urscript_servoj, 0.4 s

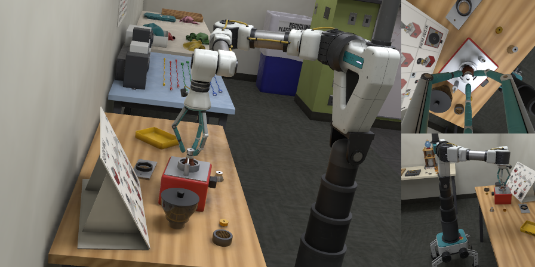R joints 87 36 -96 114 84 -84 -94, 520 -75 174, 0 0 -100, -99 11 0, 33, tips 0 -23 199, 20 11 200, -20 12 199. Torso joints 404. Base. Camera 923 1397 772, -26 -91 -33, -96 23 14
servoj([1.5197, 0.6211, -1.6737, 1.9981, 1.4588, -1.4711, -1.6405])
rq_move(207)
set_thumb([0.000, -0.023, 0.199])
set_index([0.020, 0.011, 0.200])
set_middle([-0.020, 0.012, 0.199])
set_torso([0.404])
set_base([0.000, 0.000, 0.0000])

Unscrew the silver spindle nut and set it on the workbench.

servoj([1.4833, 0.6223, -1.6346, 1.9990, 1.4371, -1.4993, -0.5141])
rq_move(206)
set_index([0.020, 0.011, 0.199])
set_middle([-0.019, 0.012, 0.199])
set_torso([0.405])
set_base([0.000, 0.000, 0.0001])
